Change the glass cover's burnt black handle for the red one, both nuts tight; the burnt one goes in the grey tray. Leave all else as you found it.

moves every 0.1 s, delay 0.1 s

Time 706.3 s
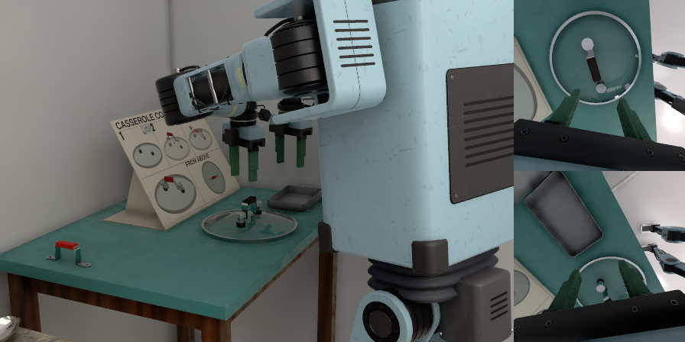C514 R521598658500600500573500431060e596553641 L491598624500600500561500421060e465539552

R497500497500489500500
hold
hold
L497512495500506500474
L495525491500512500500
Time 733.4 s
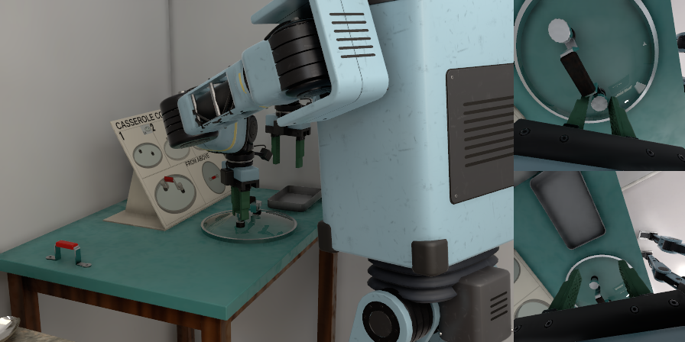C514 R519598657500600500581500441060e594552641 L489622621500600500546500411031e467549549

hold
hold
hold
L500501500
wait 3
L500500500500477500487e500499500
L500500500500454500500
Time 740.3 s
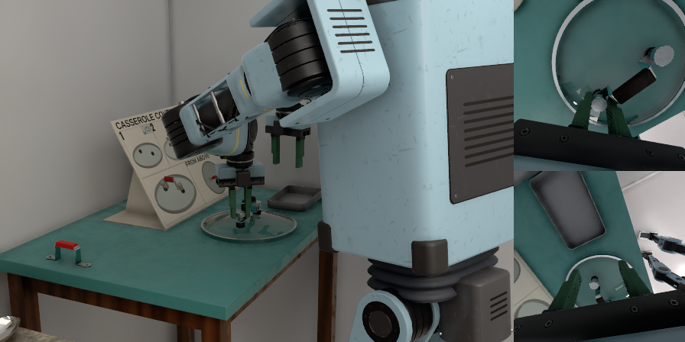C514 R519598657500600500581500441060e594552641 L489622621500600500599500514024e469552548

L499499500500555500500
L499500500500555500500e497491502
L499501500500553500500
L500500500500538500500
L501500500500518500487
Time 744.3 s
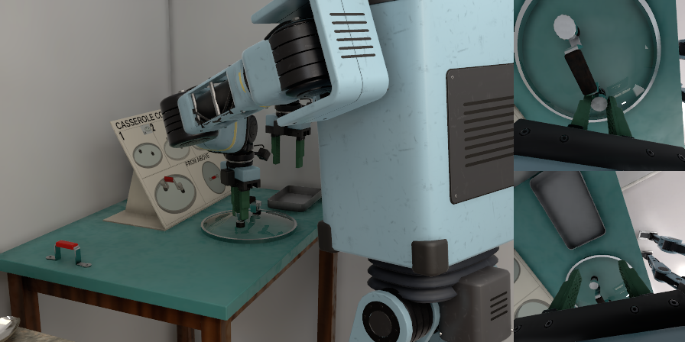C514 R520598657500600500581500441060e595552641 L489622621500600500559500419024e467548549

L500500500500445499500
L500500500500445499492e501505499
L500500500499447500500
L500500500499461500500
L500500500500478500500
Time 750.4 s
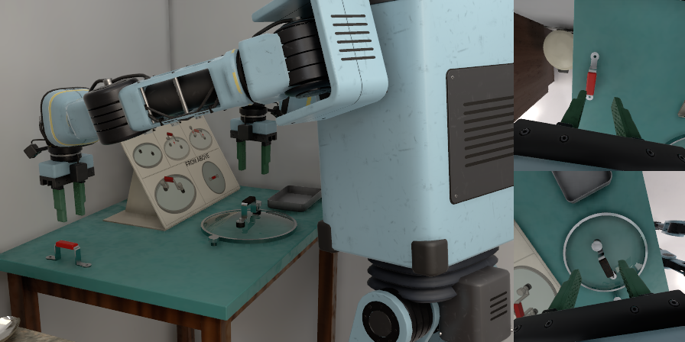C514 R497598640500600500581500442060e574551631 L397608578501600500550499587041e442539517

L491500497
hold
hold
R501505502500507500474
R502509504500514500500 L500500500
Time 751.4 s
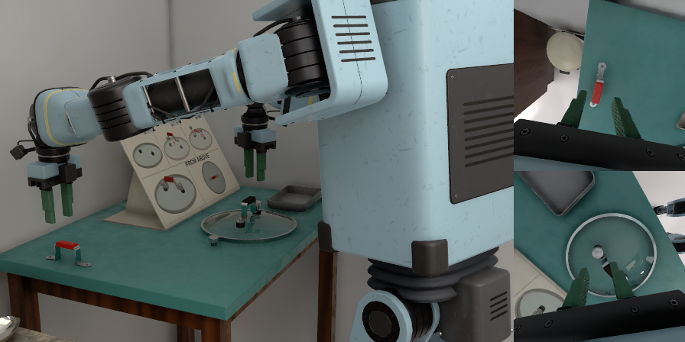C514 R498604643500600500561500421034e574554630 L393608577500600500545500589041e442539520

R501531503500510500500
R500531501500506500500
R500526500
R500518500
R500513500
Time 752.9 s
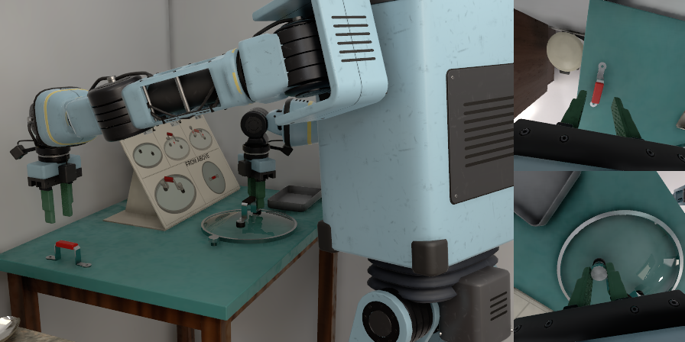C514 R499622644500600500559500419023e574559626 L393608577500600500545500589041e442539520

R500501501501444499500
R500501501501444499500
R500501501500447499500
R500500501500461500500
R500500501500481500510
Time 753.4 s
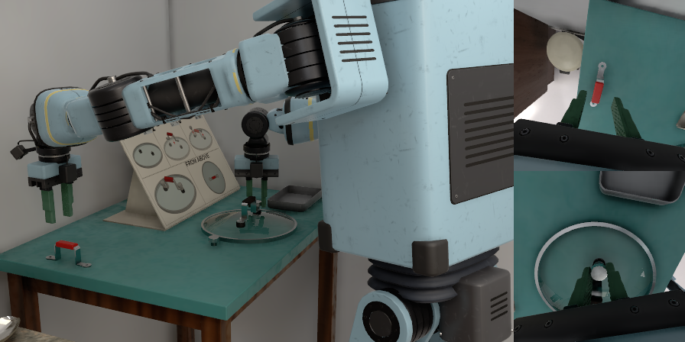C514 R499622644500600500600500507023e574556629 L393608577500600500545500589041e442539520

R499499501500513500508
R499499501500541500500
R500500499500553500500
R500501499500555501500e501505498
R500500500501555501500
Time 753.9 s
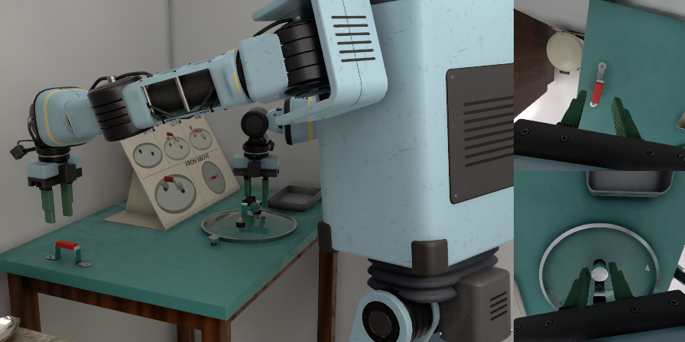C514 R499622644500600500596499473031e574557628 L393608577500600500545500589041e442539520

R500500500500553500500
R500500499500539500500
R500500500500518500487
R500500500500486500500
R500500500500459500500
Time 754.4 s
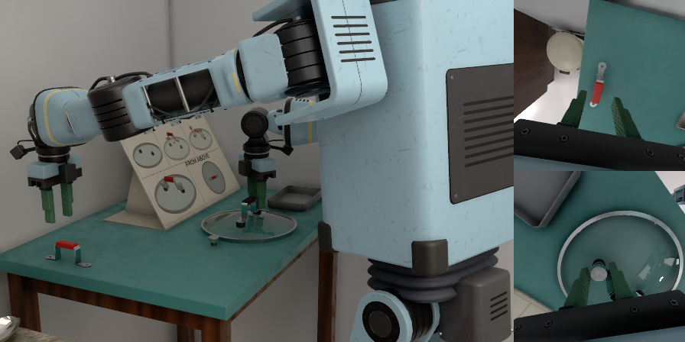C514 R499622644500600500551500414027e574560626 L393608577500600500545500589041e442539520

R500500500500447499500
R500500500500445499500
R500500500500444500492
R500500500500447500500
R500500500500462500500
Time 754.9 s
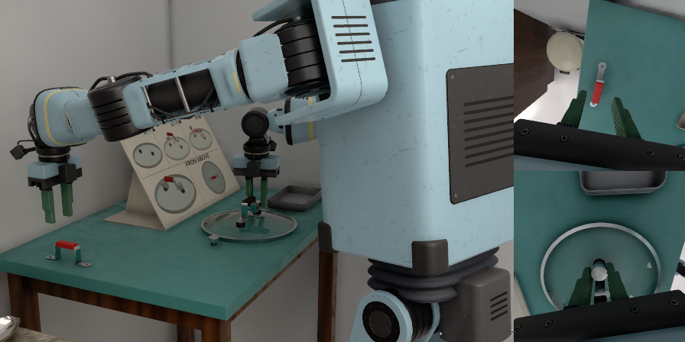C514 R499622644500600500599500488023e574557628 L393608577500600500545500589041e442539520

R500500500500482500510
R499500500500513500508
R500500501500541500500
R500501500500553500500e499503497
R500500500500555500500
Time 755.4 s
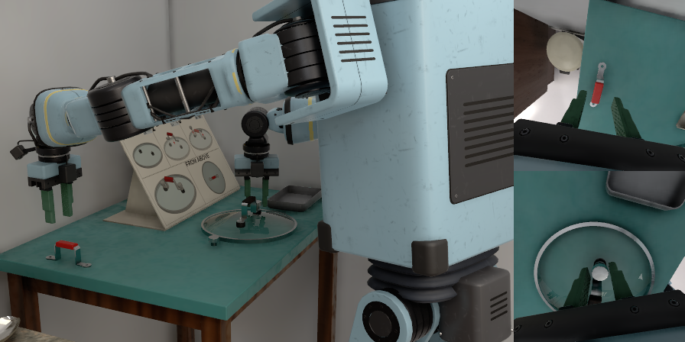C514 R499622644500600500600500494031e574557628 L393608577500600500545500589041e442539520

R500499500500555500500
R500500500500553501500
R500501500500539500500
R500500500500518500487
R500500500500486500500
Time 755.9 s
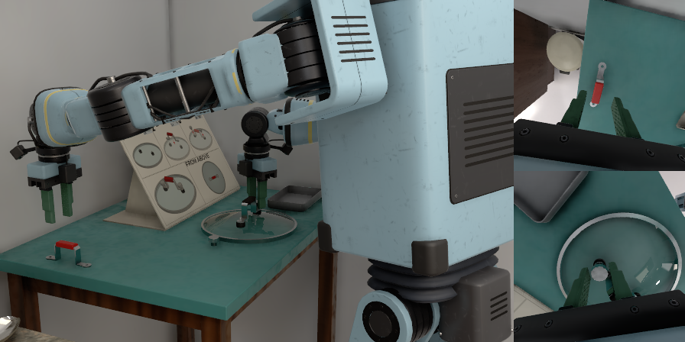C514 R499622644500600500554500416031e574559626 L393608577500600500545500589041e442539520

R500500500500459500500
R500500500500447500500
R500500500500444499492
R500500500500444499500
R500500500500448499500
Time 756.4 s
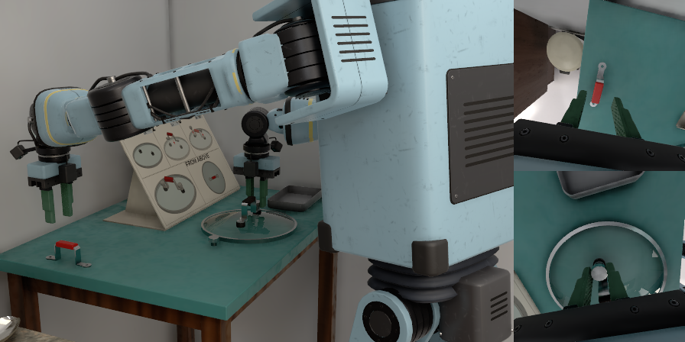C514 R499622644500600500595500468023e574557628 L393608577500600500545500589041e442539520

R500500500500462500504
R500500500500481500510
R500500500500513500508
R499500500500541500500e499501498
R499500500500554500500
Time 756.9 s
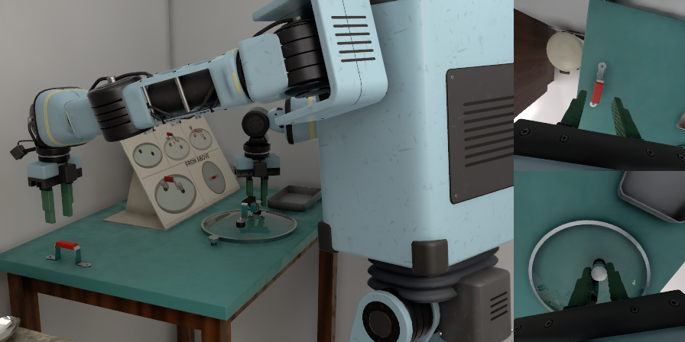C514 R499622644500600500599500513023e574556629 L393608577500600500545500589041e442539520

R500500501500555500500
R501501500500555500500
R500500500501553501500
R500500499501538500500
R500500500500518500487
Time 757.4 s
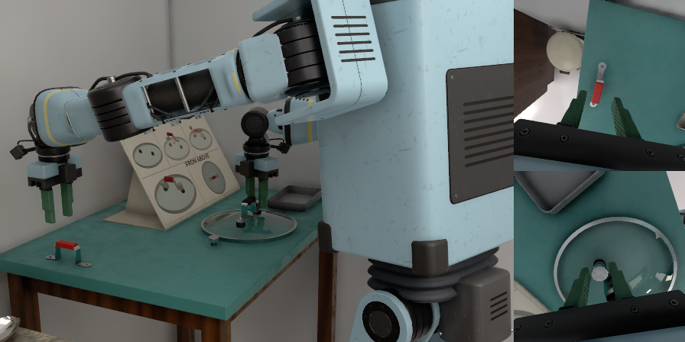C514 R499622644500600500564500423031e574559627 L393608577500600500545500589041e442539520

R500500500500487500500
R500500501500459500500
R500500500500447499500
R500500500500445499500
R500500500500444499492
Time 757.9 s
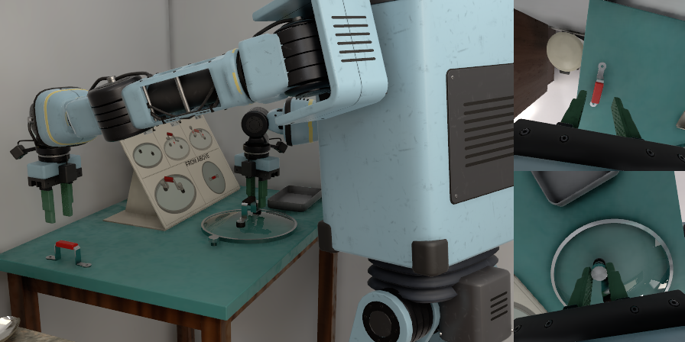C514 R499622644500600500586500449023e574558627 L393608577500600500545500589041e442539520

R500500501500447500500
R500500501500462499500
R500500501500478499504
R500500500500490500500
hold
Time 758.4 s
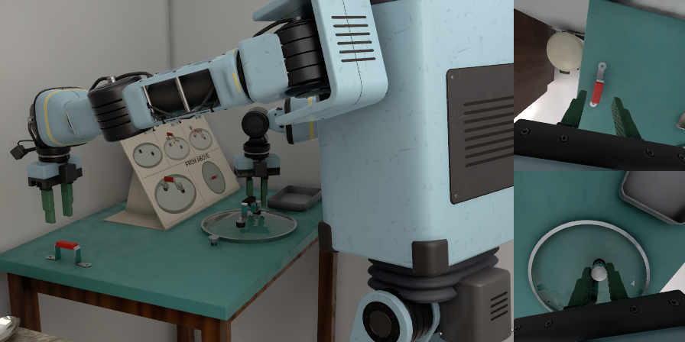C514 R499622644500600500597500525023e574556629 L393608577500600500545500589041e442539520

hold
hold
hold
R500500500500523500510e499499500
R500500500500546500508
R500500500500555501500
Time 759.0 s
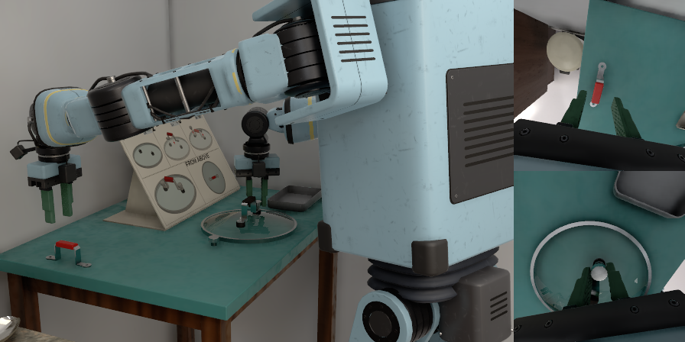C514 R499622644500600500600500504031e574555629 L393608577500600500545500589041e442539520

R500500500500555501500
R500500500500556500500
R500500500500553500500
R500501499500538500500
R500500500500518500487
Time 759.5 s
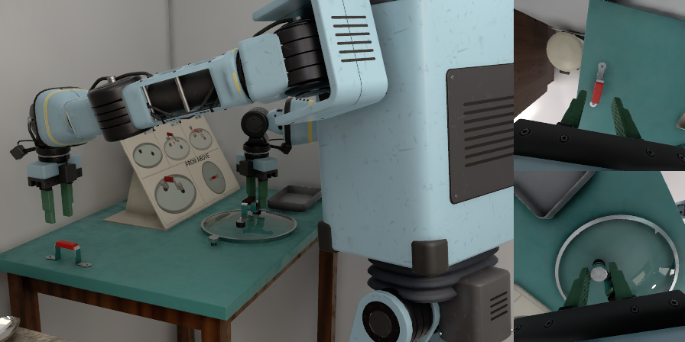C514 R499622644500600500558500419031e574559627 L393608577500600500545500589041e442539520

R500500500500487500500
R500500500500459500500
R500500500500446500500
R500500500500444499492
R500500500500445499500
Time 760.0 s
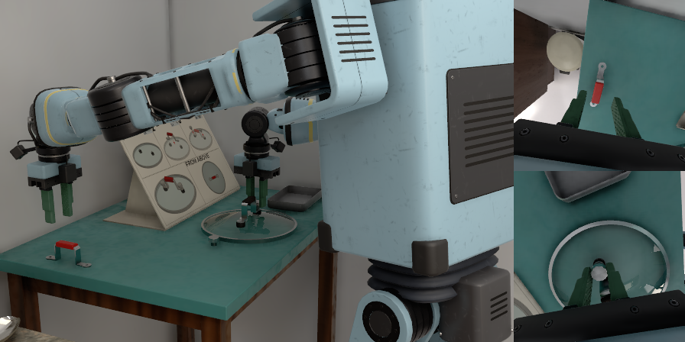C514 R499622644500600500591500458023e574558627 L393608577500600500545500589041e442539520

R500500500500447500500e500491506
R500500501500461500500
R499500501500482500510
R499500500500514500508
R500500500500541500500
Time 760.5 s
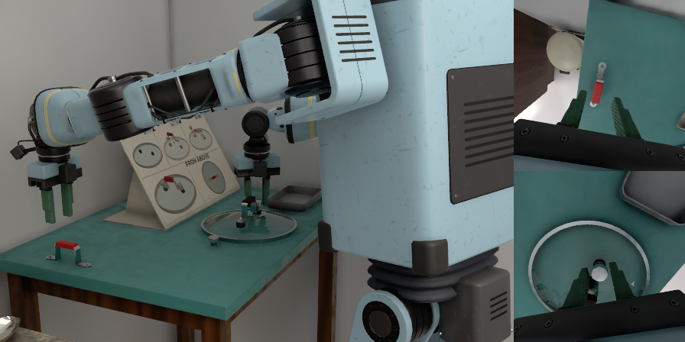C514 R499622644500600500598500520033e574555629 L393608577500600500545500589041e443539520

R500500500500553500500
R500500500500555500500
R500500500500555500500
R500500500501553500500
R500501499501539500500
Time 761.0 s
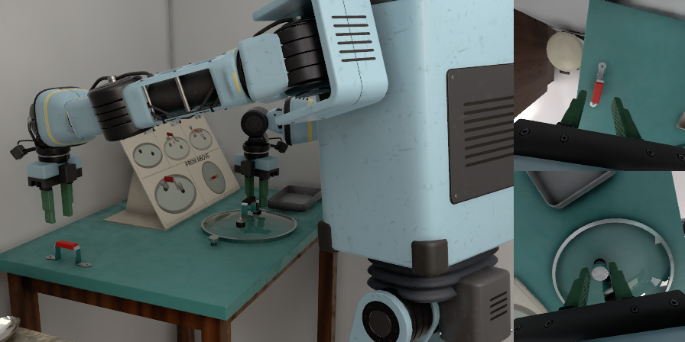C514 R499622644500600500571500430031e574558627 L393608577500600500545500589041e442539520

R500500500500518501487
R501500500500486500500
R501500500500459499500
R500500500500447499500e501491508
R500500501500445500492 L500500500
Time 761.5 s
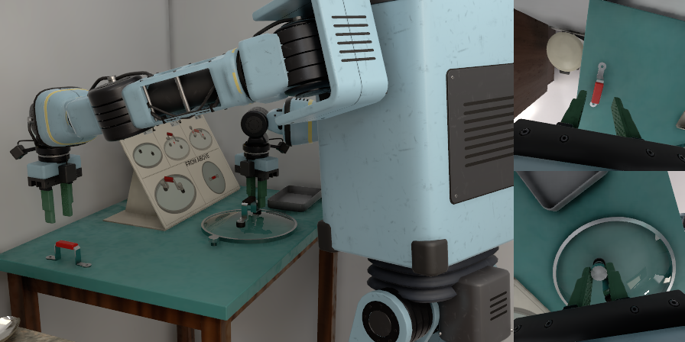C514 R499622644500600500580500440023e574559627 L393608577500600500545500589041e442539520

R500500501500444499500
R500500501500447499500
R500500501500462499500
R500500501500482500510
R499500501500513500508
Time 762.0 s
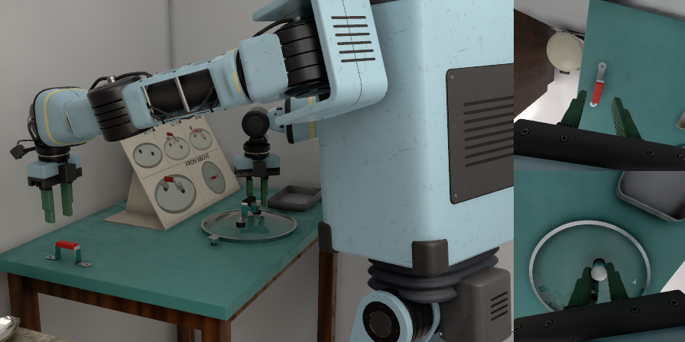C514 R499622644500600500598500522023e574555630 L393608577500600500545500589041e442539520

R499500500500541500500
R500500499500553500500
R501500500500555500500
R500500500500555501500
R500500499500553501500e500504496
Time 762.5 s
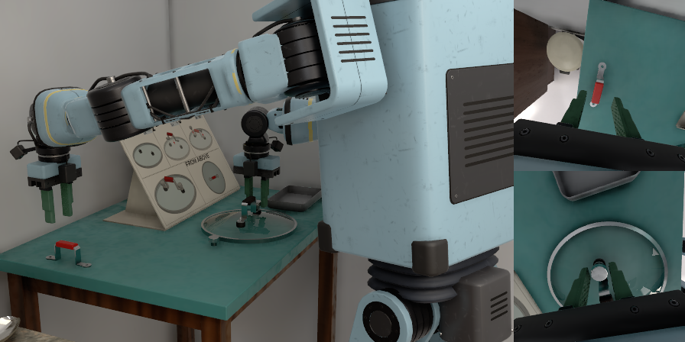C514 R499622644500600500584500445031e574558628 L393608577500600500545500589041e442539520

R500501499500539500500
R500500501500518500487
R500501500500486499500
R500500500500459499500
R500500500500447500500
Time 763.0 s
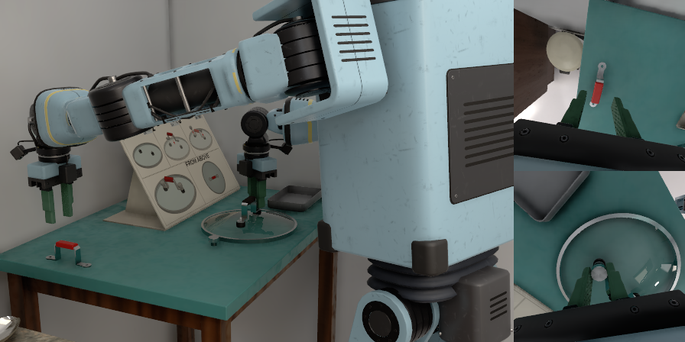C514 R499622644500600500566500425023e574559627 L393608577500600500545500589041e443539520

R500500500500445500500
R500500500500445499492
R500500500500447499500
R500500500500461499500
R500500500500482500510
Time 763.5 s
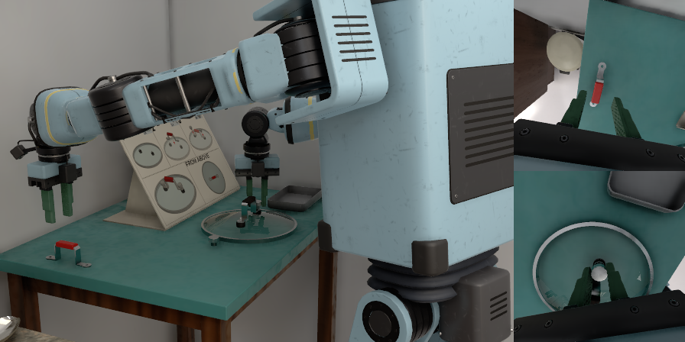C514 R499622644500600500599500514023e574556629 L393608577500600500545500589041e443539520

R500500500500513500508
R500500500500541500500
R500500500500553500500e499504498
R500500500500555500500
R500499500500556500500
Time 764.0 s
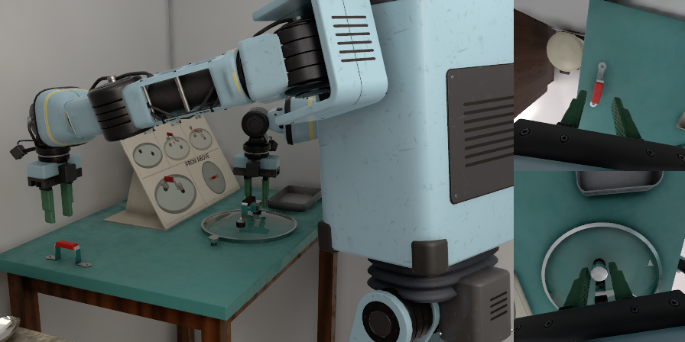C514 R499622644500600500593500464031e574557628 L393608577500600500545500589041e442539520

R499499500500553501500
R500501500500538500500
R500501500500522500500
R500500500500510500500
hold
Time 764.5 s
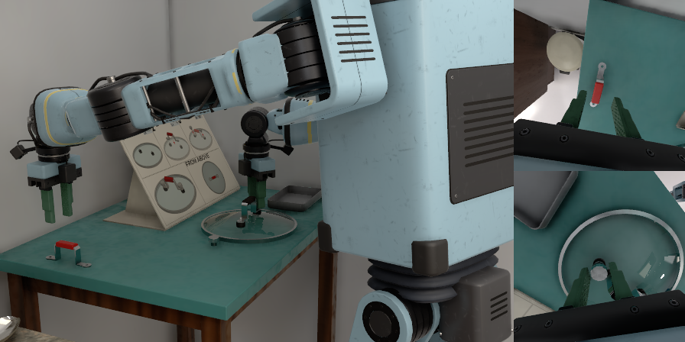C514 R499622644500600500548500412031e574559626 L393608577500600500545500589041e442539520

hold
R500500500500477500487
R500500500500454500500
R500500500500445500500
R500500500500444499500
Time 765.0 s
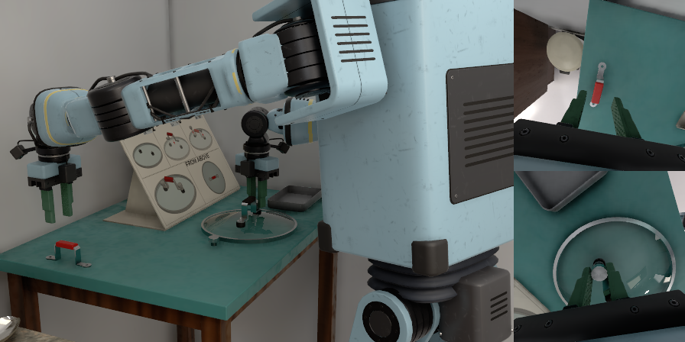C514 R499622644500600500580500440023e574559627 L393608577500600500545500589041e442539520

R500500500500444499492
R500500500500447500500e500491506
R500500500500462500500
R499500500500482500510
R499500500500513500508
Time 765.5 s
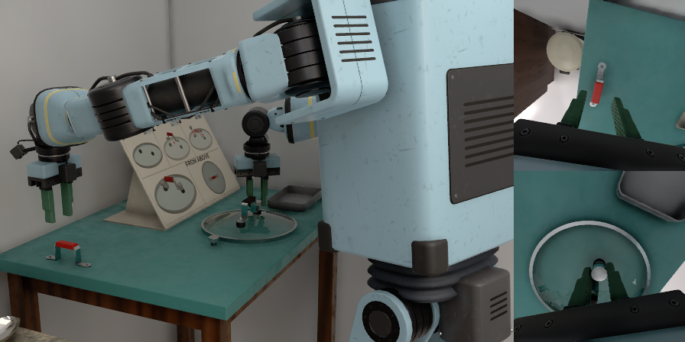C514 R499622644500600500598500522023e574555630 L393608577500600500545500589041e442539520

R499500500500541500500
R500500500500554500500
R500500500500556500500
R500499500500556501500
R500500500501552501500
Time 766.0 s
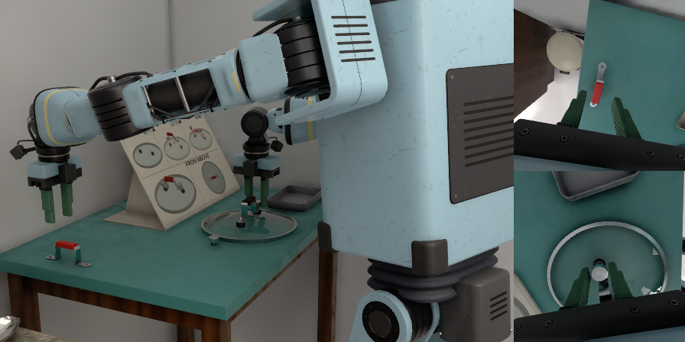C514 R499622644500600500583500445031e574557628 L393608577500600500545500589041e442539520

R500501500500538500500
R500500500500519500487
R500500500500487500500
R500500500500459499500
R500500500500446499500e500491507
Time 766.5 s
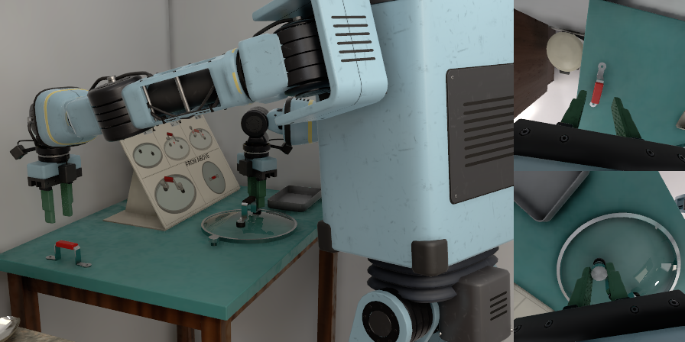C514 R499622644500600500566500425023e574559626 L393608577500600500545500589041e442539520

R500500500500444499492
R500500500500444499500
R500500500500447499500
R500500500500462499500
R500500500500482500510
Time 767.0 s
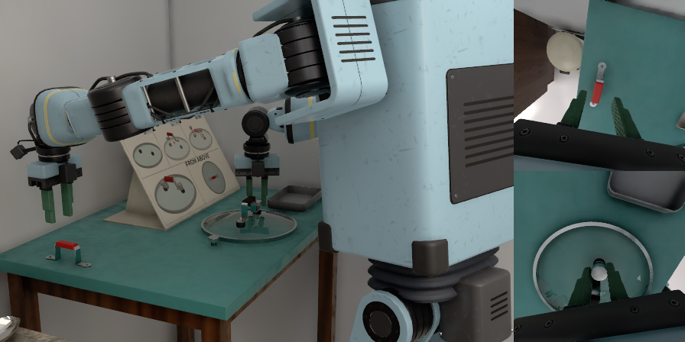C514 R499622644500600500599500515023e574555629 L393608577500600500545500589041e442539520

R499500500500513500508
R500500500500541500500
R500500500500553500500
R501501500500555500500e499504496
R500500500500556500500
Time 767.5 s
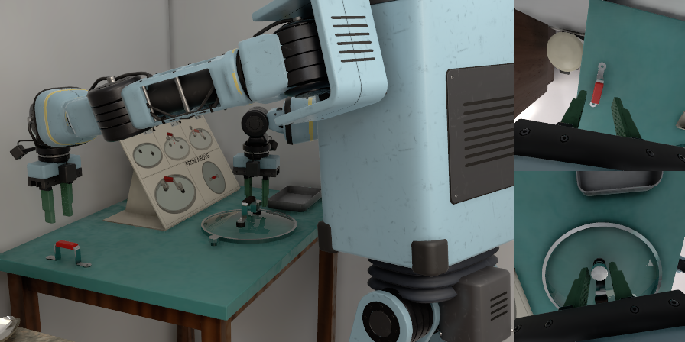C514 R499622644500600500593500464031e574557628 L393608577500600500545500589041e442539520

R500499500500553501500
R500501500500538500500
R500501500500518500487
R499500500500487500500
R500500500500459500500
